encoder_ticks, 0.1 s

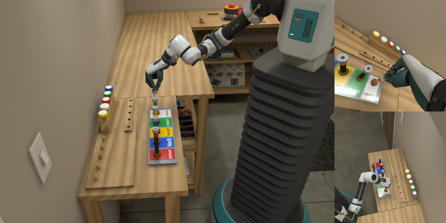R joints -6 45 119 10 -90 67, 388 -453 156, 2 -2 -100, 64 -77 3, 0, tips 13 39 125, 23 45 124, 6 48 123, -10 40 62, -21 40 56. Torso joints 452. Base. Camera 1108 364 784, -57 -59 -57, -70 71 -3
1975,2558,3402,2166,1029,2807,0,13,39,125,23,45,124,6,48,123,-10,40,62,-21,40,56,452,0,0,2048

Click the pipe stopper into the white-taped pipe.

1969,2537,3379,2158,1043,2796,0,16,47,123,23,46,124,6,48,124,-10,41,60,-21,40,54,452,0,0,2048
